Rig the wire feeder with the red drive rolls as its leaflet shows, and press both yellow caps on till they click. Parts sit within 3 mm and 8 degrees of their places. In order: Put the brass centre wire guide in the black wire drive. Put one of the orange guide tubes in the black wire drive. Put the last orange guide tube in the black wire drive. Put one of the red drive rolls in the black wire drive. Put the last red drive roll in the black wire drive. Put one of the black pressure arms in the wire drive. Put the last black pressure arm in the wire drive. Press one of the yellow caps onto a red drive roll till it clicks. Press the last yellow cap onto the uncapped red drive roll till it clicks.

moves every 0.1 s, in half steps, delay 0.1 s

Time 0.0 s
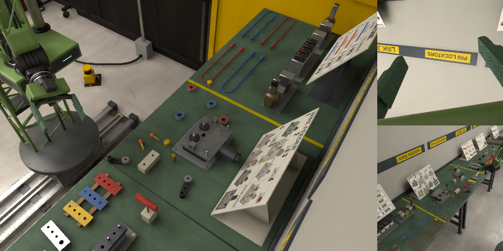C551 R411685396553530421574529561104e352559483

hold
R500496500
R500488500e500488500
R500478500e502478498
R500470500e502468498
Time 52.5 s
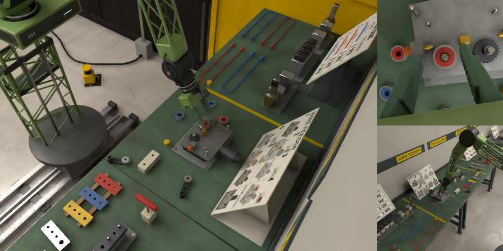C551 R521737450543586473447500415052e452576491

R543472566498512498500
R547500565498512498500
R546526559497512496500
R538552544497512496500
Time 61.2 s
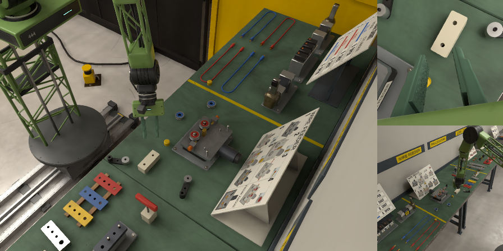C551 R464743425502583444400500496034e442577474

R442508491500536500500
R440510492500536502500
R438512490500536502500
R438514490498536500500
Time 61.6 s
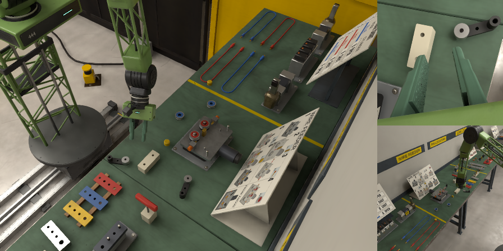C551 R450745422487583446403500524034e441579469

R436514492498536500500
R434516491500536502500
R435522488500532502500
R442526489500528500500
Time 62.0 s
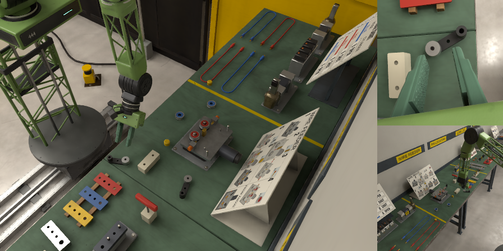C551 R436748420472583451413500549034e438583463

R454522491500522500500
R470518493500516500500
R487512496
R496506499
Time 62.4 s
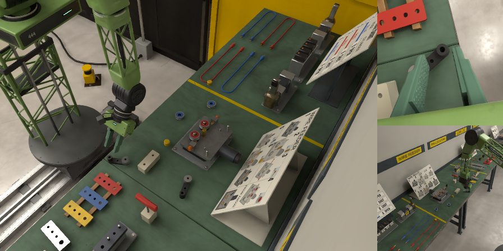C551 R427753418466583456421500562034e436586458

hold
hold
R494516491
R489532484
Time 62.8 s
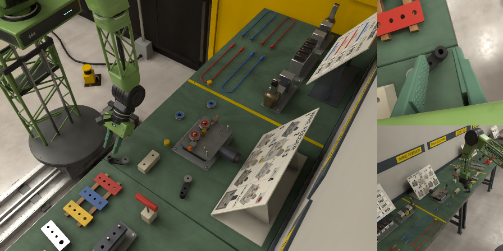C551 R427754418466583456421500562034e436588457

R491536483
R494532491
R495526495
R495524495
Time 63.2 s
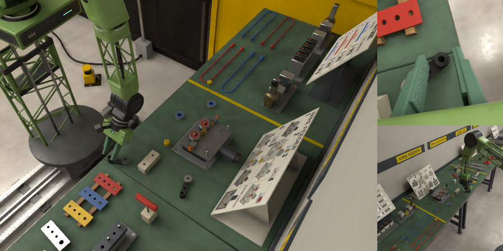C551 R425761415465583456421500562034e437595453

R497514496
R500504500
hold
R500500500500500500466
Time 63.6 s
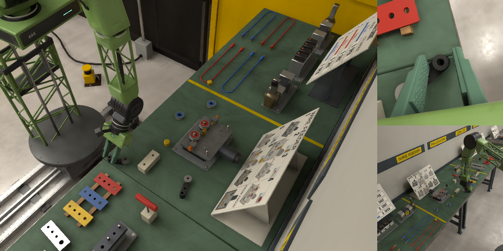C551 R425764415466583456421500562034e437596452

hold
hold
hold
hold
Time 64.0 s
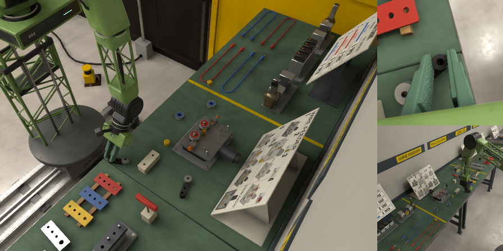C551 R425764415465583456421500562019e437597452

hold
hold
hold
R500480500
R504462499500498500500
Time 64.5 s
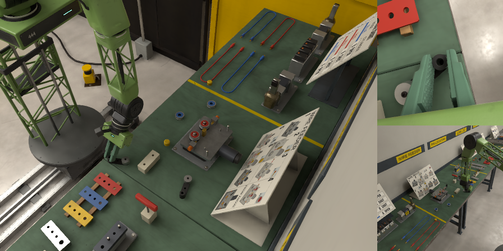C551 R425763415465583456421500562019e436595452

R522458498499490496500
R544466495497478492500
R558470495496470490500
R566472495498466490500
